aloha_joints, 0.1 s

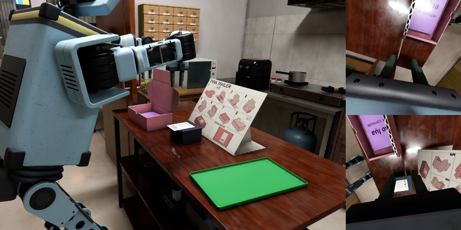R joints 121 7 -97 58 102 -89 -25, 598 -42 251, 1 3 -100, 97 -25 1, 40. L joints 115 23 -86 43 88 -97 -81, 662 277 245, 0 -1 -100, -98 18 0, 38. Torso joints 455. Base. Camera -310 -872 481, 69 65 -31, 69 -72 2
[2.002, 0.400, -1.494, 0.744, 1.544, -1.688, -1.410, 0.35, 2.107, 0.129, -1.684, 1.020, 1.773, -1.558, -0.441, 0.37, 0.455, 0.000, 0.000, 0.000]

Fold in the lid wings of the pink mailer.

[2.007, 0.384, -1.495, 0.717, 1.539, -1.691, -1.445, 0.35, 2.108, 0.119, -1.684, 0.993, 1.776, -1.575, -0.490, 0.37, 0.455, 0.000, 0.000, 0.000]
